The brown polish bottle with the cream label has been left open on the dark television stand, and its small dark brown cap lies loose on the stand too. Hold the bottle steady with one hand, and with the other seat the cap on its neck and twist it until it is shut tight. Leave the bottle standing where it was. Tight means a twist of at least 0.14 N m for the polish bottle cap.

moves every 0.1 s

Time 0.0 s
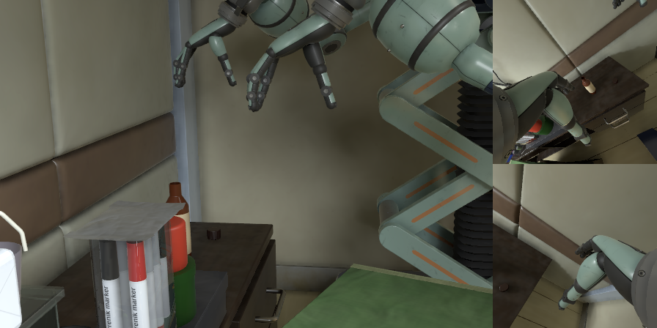C513 R476526572500600500402500519096t515488623i521606624m504606625r487607622e549502632 L517529489499600500598501481096t515512623i521394624m504394625r487393622e599529449

R501499500 L501499499
R501501500 L501502500
R501507500e499508498 L501508500e492508501
R502516500e499517498 L502516500e492517500
R502524500e500524498 L502524499e493524500
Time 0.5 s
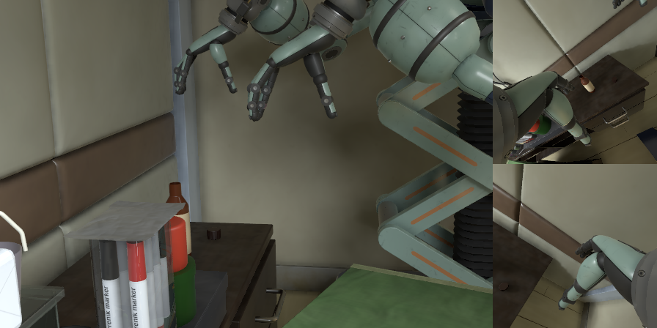C513 R476532572500600500402500519096t515488623i521606624m504606625r487607622e549505632 L517534489500600500598500481096t515512623i521394624m504394625r487393622e599532449

R501527499e500525497 L501527499e496524501
R501526500e500524497 L501526500e496523502
R501522500e500522497 L501522500e493522501
R501519500e499521498 L501520499e492521500
R501519500e499521498 L501520499e492522500
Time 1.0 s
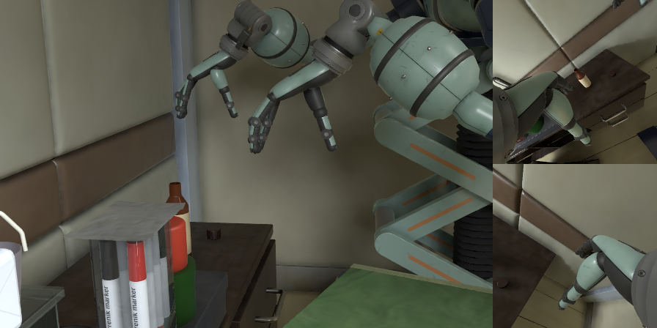C513 R476545572500600500402500519096t515488623i521606624m504606625r487607622e549518632 L517547489500600500598500481096t515512623i521394624m504394625r487393622e600544449

R501520500e499521498 L501520499e492522500
R501519500e499521498 L501519500e491521500
R501514500e498518498 L501514500e488519499
R501506499e498510498 L501507500e489512499
hold
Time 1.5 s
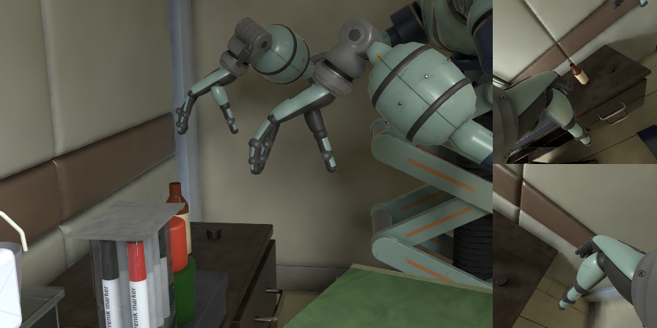C513 R476552572500600500402500518096t515488623i521606624m504606625r487607622e549527632 L517554489500600500598500481096t515512623i521394624m504394625r487393622e598554449

hold
hold
hold
hold
Rr500499500
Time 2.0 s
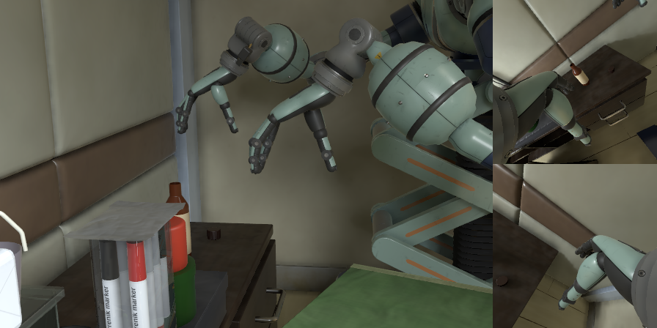C513 R476552572500600500402500518096t515488623i521606624m504606625r487607622e549527631 L517554489499600500598501481096t515512623i521394624m504394625r487393622e598554449

Ri501500500m501500500r500482501
Ri502500500r501452490
Ri502500500m502500500r502439461
Rr502458450
hold
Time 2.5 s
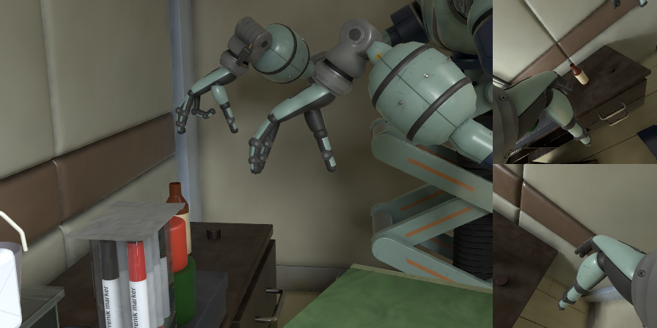C513 R476552572500600500402500519096t515488623i523605624m506606625r489541578e549527631 L517554489499600500598501481096t515512623i521394624m504394625r487393622e598554449

Rr501498482
Rr500500492
Rt500501500i500496501m500499500r500500495 Lt500499500i500501500m500501500r500502500
R501500499498500501500t500505501i500492501m500495500 L498501503500499500500t500496501i500504501m500505500r500505500
R500500499494500501500t500508501m500492500 L495504508500498500500t500492501i500507501m500508500r500508500
